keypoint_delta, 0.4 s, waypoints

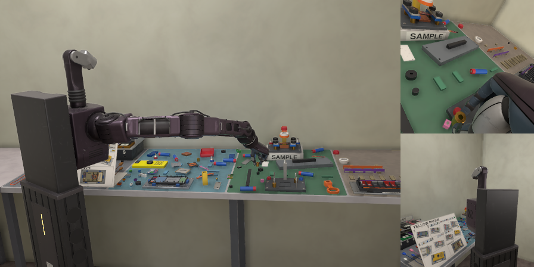R 213 574 1614, -9 97 24, 96 2 29, 5, tips 13 26 104, 13 50 105, 6 37 59, -8 34 52, -18 33 47. Base. Camera 669, -1 26 97, 100 5 0

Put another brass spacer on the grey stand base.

R556514474521500510513500496t501506499i501495499m500500499r500500499l500501499 B500500500
